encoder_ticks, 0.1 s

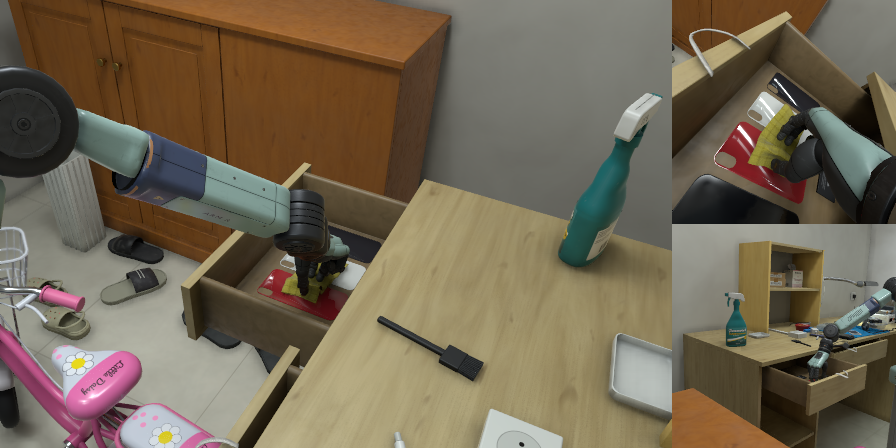R joints 5 47 -25 84 63 35 -65, 646 -185 18, -5 5 -100, 100 0 -5, 30, tips 15 25 125, 24 70 125, 6 69 125, -10 40 65, -22 40 56. Camera -26 -498 720, 73 30 -61, 42 -91 6
2110,2580,1762,2999,2761,2441,1304,30,15,25,125,24,70,125,6,69,125,-10,40,65,-22,40,56

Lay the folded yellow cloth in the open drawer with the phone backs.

2110,2576,1762,3004,2761,2440,1302,32,15,24,125,24,70,126,6,71,125,-10,40,66,-22,40,58
